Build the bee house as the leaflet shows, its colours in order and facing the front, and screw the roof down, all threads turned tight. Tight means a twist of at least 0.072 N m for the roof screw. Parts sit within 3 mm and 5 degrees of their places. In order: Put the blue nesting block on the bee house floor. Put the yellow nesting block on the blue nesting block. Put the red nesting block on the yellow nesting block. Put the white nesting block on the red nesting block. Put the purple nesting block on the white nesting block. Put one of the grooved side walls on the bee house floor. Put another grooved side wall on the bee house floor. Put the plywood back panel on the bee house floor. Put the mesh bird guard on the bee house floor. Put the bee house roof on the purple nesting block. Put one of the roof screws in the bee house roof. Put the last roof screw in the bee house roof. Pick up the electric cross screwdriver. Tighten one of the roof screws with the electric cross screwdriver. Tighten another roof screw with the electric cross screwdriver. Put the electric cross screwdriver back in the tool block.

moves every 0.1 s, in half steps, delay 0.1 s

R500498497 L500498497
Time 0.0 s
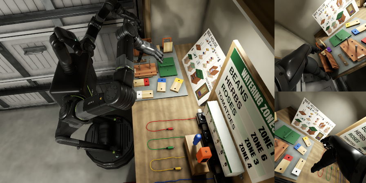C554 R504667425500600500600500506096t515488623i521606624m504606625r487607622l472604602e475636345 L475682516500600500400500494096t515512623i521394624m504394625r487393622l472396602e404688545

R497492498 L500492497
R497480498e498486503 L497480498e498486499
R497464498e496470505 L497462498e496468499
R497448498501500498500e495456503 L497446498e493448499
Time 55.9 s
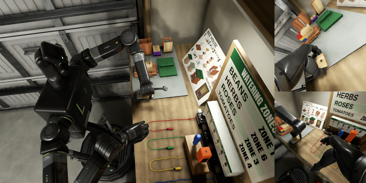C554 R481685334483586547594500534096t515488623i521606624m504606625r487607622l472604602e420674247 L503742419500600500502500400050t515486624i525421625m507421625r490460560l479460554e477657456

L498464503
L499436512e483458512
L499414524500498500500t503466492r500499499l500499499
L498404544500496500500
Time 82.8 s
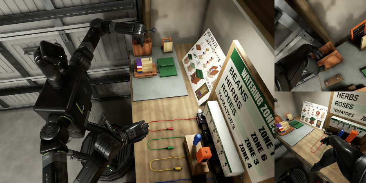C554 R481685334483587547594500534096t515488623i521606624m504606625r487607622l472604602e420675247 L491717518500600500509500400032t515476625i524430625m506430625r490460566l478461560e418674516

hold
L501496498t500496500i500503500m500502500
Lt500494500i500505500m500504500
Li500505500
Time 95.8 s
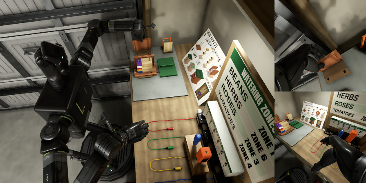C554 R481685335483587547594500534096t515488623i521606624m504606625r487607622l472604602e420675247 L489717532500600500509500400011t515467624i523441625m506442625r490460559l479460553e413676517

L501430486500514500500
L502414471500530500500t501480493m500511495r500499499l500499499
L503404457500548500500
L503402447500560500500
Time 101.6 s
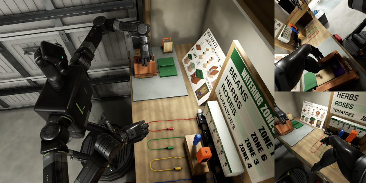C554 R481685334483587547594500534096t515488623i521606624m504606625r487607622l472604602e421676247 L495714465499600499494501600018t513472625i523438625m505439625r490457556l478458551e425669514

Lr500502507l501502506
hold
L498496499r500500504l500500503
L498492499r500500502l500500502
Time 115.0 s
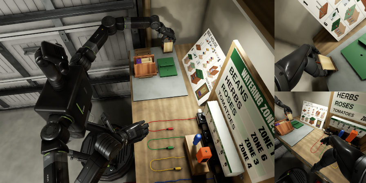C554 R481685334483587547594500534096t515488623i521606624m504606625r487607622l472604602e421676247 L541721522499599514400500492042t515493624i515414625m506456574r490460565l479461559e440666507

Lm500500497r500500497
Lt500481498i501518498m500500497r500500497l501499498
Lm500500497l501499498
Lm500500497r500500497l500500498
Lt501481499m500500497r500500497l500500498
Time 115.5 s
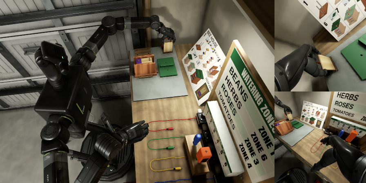C554 R481685334483587547594500534096t515488623i521606624m504606625r487607622l472604602e421676247 L541721522499599514400500492041t515492624i515415625m506456569r490460561l479460555e440666507

hold
Lm500500497r500499497l500499498
hold
L498496499m500500497l500499498
hold
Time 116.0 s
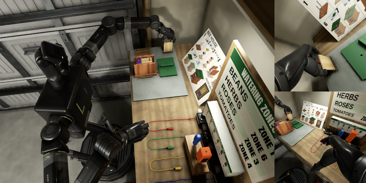C554 R481685334483587547594500534096t515488623i521606624m504606625r487607622l472604602e421676247 L541721522499599514400500492041t515492625i515415625m506456565r490459557l479459552e440666507

Lt501481498m500499498r499499499l500499499
hold
hold
L498476499r500498499
L497456495500502500500
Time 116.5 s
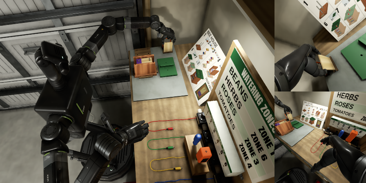C554 R481685334483587547594500534096t515488623i521606624m504606625r487607622l472604602e421676247 L541721522499599514400500492041t515492624i515415625m506455563r490458556l478458551e440666507

L492432484498512499500
L483424469494524501500
L474414452492540501500
L468414440489552501500
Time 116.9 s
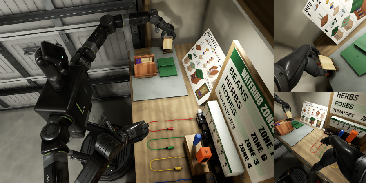C554 R481685334483587547594500534096t515488623i521606624m504606625r487607622l472604602e421676247 L539709518500599512400500503041t515492624i515415625m506455563r490457556l478458551e438664508

L466416433488558503500e493480499
L467420431486560505500
L470430431485562509500
L471448434486562512500
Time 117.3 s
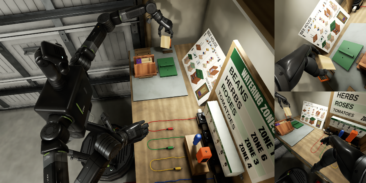C554 R481685335483587547594500534096t515488623i521606624m504606625r487607622l472604602e421676247 L533693505502600503409500541041t515492624i515415625m506455563r490457556l478458551e436661508

L474468436486562515500
L474482442488562516500
L476494443489562517500
L478498444491562518500
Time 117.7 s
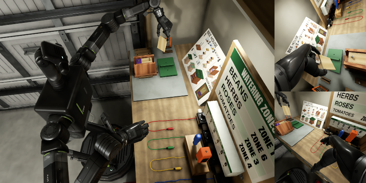C554 R481685334483587547594500534096t515488623i521606624m504606625r487607622l472604602e421676247 L527687493492600496434498575041t515492624i515415625m506455563r490457556l478458551e444659503

L479500443494560521500e566486442
L477500442496560522500
L476502443498558522500
L476506446499554517500
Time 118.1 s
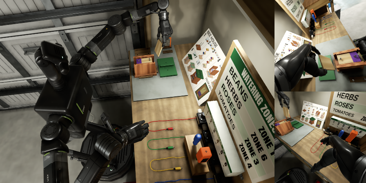C554 R481685334483587547594500534096t515488623i521606624m504606625r487607622l472604602e421676247 L523687482478597498470495595041t515492624i515415625m506455563r490457556l478458551e456657493

L480516457500536513500
L485524470499518507500
L488520486500506503500
hold
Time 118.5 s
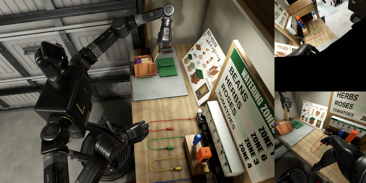C554 R481685334483586547594500534096t515488623i521606624m504606625r487607622l472604602e421676247 L519691475471596504492493599041t515492624i515415625m506455563r490457556l478458551e462658487

hold
hold
hold
L499500502499500502500
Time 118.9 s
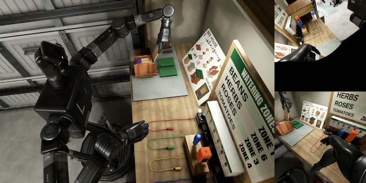C554 R481685334483587547594500534096t515488623i521606624m504606625r487607622l472604602e421676247 L519691475471596504492493599041t515492624i515415625m506455563r490457556l478458551e461659488

L499504504496498502500
L498506506496498502500
L498506503
L498504499
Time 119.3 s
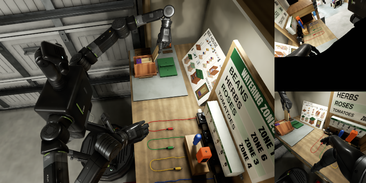C554 R481685334483587547594500534096t515488623i521606624m504606625r487607622l472604602e421676247 L519693475470595502491495600041t515492624i515415625m506455563r490457556l478458551e462660488

L498502496
L497500498497500500500
L496500505490500500500
L498500509490500500500
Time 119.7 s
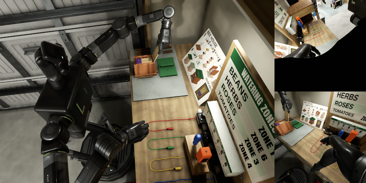C554 R481685334483587547594500534096t515488623i521606624m504606625r487607622l472604602e421676247 L519694475469595501492497600041t515492624i515415625m506455563r490457556l478458551e462660488

L502500507
L502498501498500499500
L498498499499500494500
L490496500500500490500
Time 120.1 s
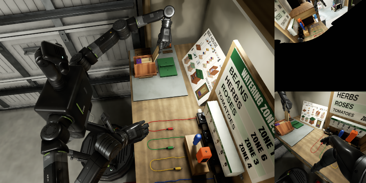C554 R481685334483587547594500534096t515488623i521606624m504606625r487607622l472604602e421676247 L520694476470595497491501600041t515492624i515415625m506455563r490457556l478458551e463662487

L486496499503500487500
L483496499501500486500
L483496499501500486500
L483496499500500484500
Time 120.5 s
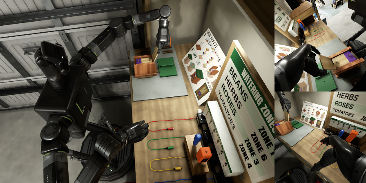C554 R481685334483587547594500534096t515488623i521606624m504606625r487607622l472604602e421676247 L518694476478598498492500600041t515492624i515415625m506455563r490457556l478458551e457661494

L482496496500500484500e459496534
L484498498501500486500
L484498498501500486500
L483500499501500486500
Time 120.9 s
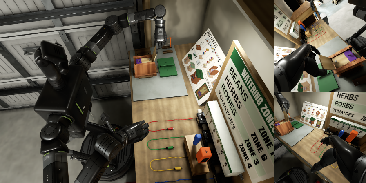C554 R481685334483587547594500534096t515488623i521606624m504606625r487607622l472604602e421675247 L515694476488599499492500600041t515492624i515415625m506455563r490457556l478458551e449661500

L483498499501500486500
L483500499501500486500
L484500498501500486500
L484502498501500486500
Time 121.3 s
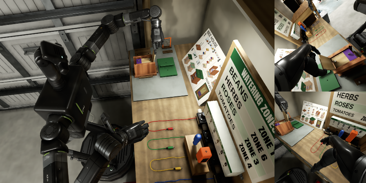C554 R481685334483587547594500534096t515488623i521606624m504606625r487607622l472604602e421675247 L513694476498600499492500600041t515492624i515415625m506455563r490457556l478458551e442663505

L484500498500500487500
L484502498500500487500
L484502498501500486500
L488500499501500488500
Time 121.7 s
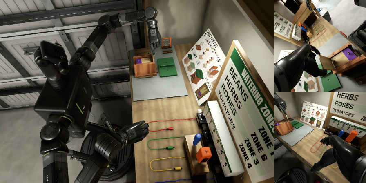C554 R481685334483587547594500534096t515488623i521606624m504606625r487607622l472604602e421675247 L510695475507600500492500600041t515492624i515415625m506455563r490457556l478458551e436665509

L493498499
L498498499
hold
hold
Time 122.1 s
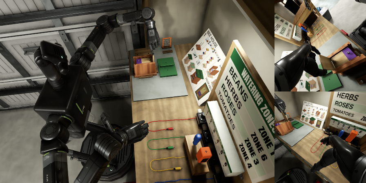C554 R481685334483587547594500534096t515488623i521606624m504606625r487607622l472604602e421675247 L509695475511599501492500600041t515492624i515415625m506455563r490457556l478458551e433666511

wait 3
L500500500
hold
hold
L498498499
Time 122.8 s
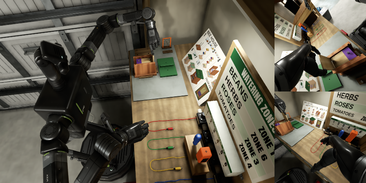C554 R481685334483587547594500534096t515488623i521606624m504606625r487607622l472604602e421675247 L509695476511599500492500600041t515492624i515415625m506455563r490457556l478458551e433666510

hold
L498502499
L496516499500500497500
L496532499
L496546499500500497500
L497554500
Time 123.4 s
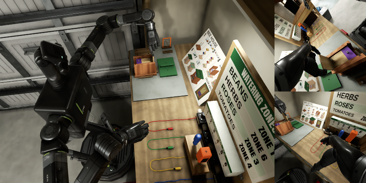C554 R481685334483587547594500534096t515488623i521606624m504606625r487607622l472604602e421675247 L509699475512599500492501600041t515492624i515415625m506455563r490457556l478458551e432667511

L498554499
L498548499
L498536499
L498524499t500487499i501513499
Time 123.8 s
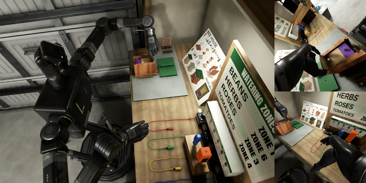C554 R481685334483587547594500534096t515488623i521606624m504606625r487607622l472604602e421675247 L509709475512599500492501600041t515492624i515415625m506455563r490457556l478458551e430671512

Lt500496500i500504500
L498502499t500501500i500499500
Lt500501500i500499500
Lt500502500i500498500
Lt500502500i500498500
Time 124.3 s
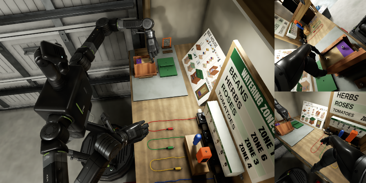C554 R481685334483587547594500534096t515488623i521606624m504606625r487607622l472604602e421675247 L509713476513599500492501600044t514493624i514413625m506455563r490457556l478458551e430672512

Lt501506500i501494500m500501502r500501502l500501501
Lm500501506r500502504l501502503
Lm500500507l501503504
Lm500500506r500501506l501501505
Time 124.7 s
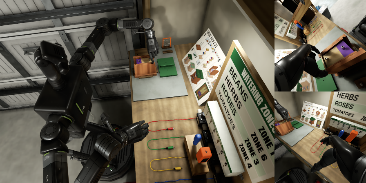C554 R481685334483587547594500534096t515488623i521606624m504606625r487607622l472604602e421675247 L509713476513599500492501600051t515498624i515408625m506456565r490458557l478459552e429672512

Lm500500506r500501505
Lr500500504l500501503
Lm500500503r500500502l500500502
Lr500500502l500500502
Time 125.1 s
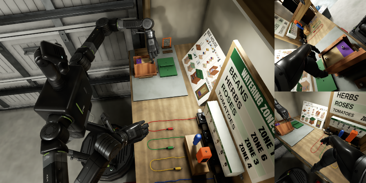C554 R481685334483587547594500534096t515488623i521606624m504606625r487607622l472604602e421675247 L509713476513599500492501600053t515500624i515407625m506456573r490460563l479461557e429672512

Lm500500501
Lr500500502
L502488504500494500500
L507472513500486500500
L518468532501470498500
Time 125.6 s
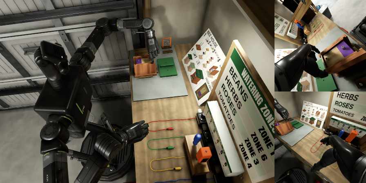C554 R481685334483587547594500534096t515488623i521606624m504606625r487607622l472604602e421675247 L509712476512599500490501599053t515500624i515407625m506456574r490459566l478461559e429672512

L528480552501452498500
L534492567501438498500i500499500e478498506
L536498574500434500500e478498506
L539498576501432498500e486498505
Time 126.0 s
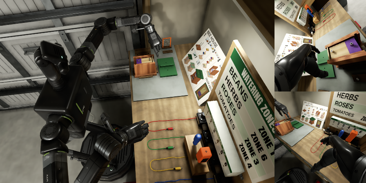C554 R481685334483587547594500534096t515488623i521606624m504606625r487607622l472604602e421675247 L515708487512599505458500591053t515500624i515407625m506456574r490459566l478461559e427671513

L540500575501430498500e490500503
L540498575501430498500t500501500
L540498575501430498500t499500500
L540498575503430500500t500501500i500499500
